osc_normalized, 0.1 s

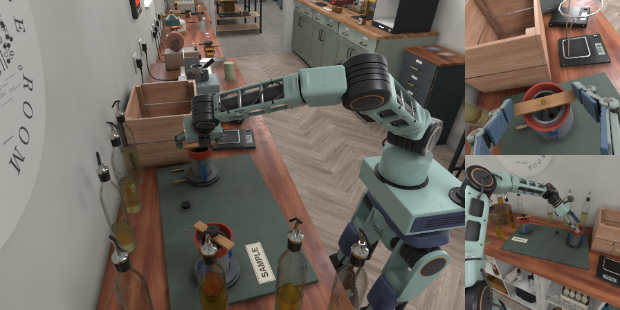R 623 -196 156, 8 -71 -70, -99 -11 0, 106. Base. Camera 629 699 691, -10 -83 -56, -99 15 -3

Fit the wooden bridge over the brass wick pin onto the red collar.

[0.000, 0.000, 0.000, 0.005, 0.003, 0.000, -0.40, 0.000, 0.000, 0.000]
